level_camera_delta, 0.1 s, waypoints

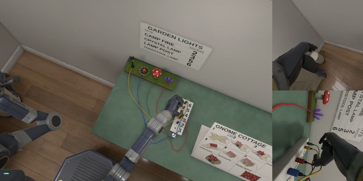R 261 1200 326, 86 50 8, -4 -10 99, 28, tips 16 17 108, 16 77 108, 7 44 71, -10 41 63, -21 39 56. L -618 1022 385, 1 100 6, 54 4 -84, 96, tips 15 12 123, 21 -106 124, 4 -106 125, -13 -107 122, -28 -104 102. Base. Camera 1287, 0 94 33, 100 0 0

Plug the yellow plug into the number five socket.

R488478495508501505501t499499499i500500500m500500502r500499503l500500501 L500500500500500500500 B500500500
